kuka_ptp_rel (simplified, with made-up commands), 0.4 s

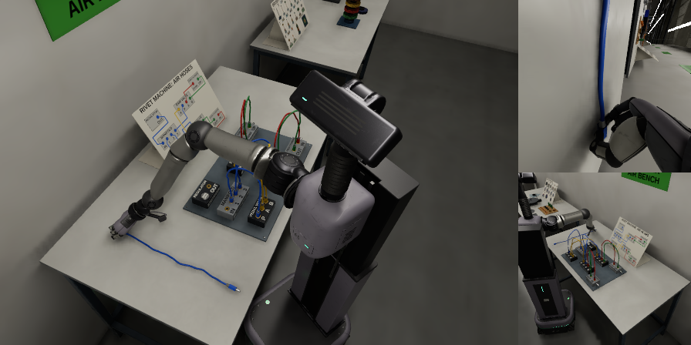R joints 109 68 17 81 -35 19 -81, 510 -510 4, 32 -62 -72, 89 46 0, 3, tips 15 27 91, 15 48 92, 5 37 57, -8 34 51. Torso joints 820. Base. Camera 545 307 1118, -42 -50 -76, -80 60 4

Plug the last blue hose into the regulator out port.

PTP_REL {A1 16.67, A2 -12.69, A3 -21.05, A4 5.03, A5 17.94, A6 -4.48, A7 -5.95}
GRIP(0.0)
SET_thumb({thumb_x -0.5, thumb_y -1.4, thumb_z 0.6})
SET_middle({middle_x 0.3, middle_y 0.0, middle_z -2.3})
SET_ring({ring_x 0.0, ring_y 0.0, ring_z -2.2})
